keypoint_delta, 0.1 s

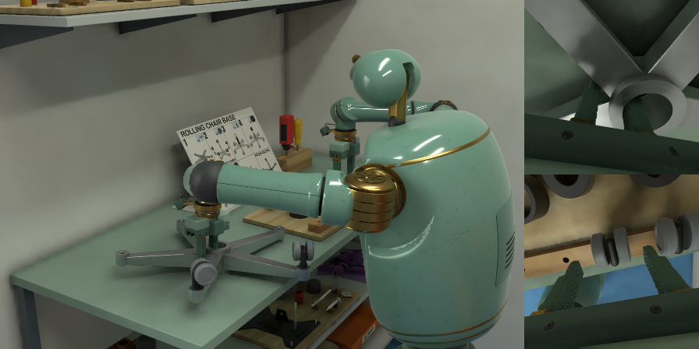R 244 626 1907, -1 100 0, 58 0 81, 74. L -153 709 1506, -4 100 -5, 68 7 73, 25. Base. Camera 750, -1 31 95, 100 2 0

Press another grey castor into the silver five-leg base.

R501525499501500501501500501 L500494500485499482520503519 B500500500
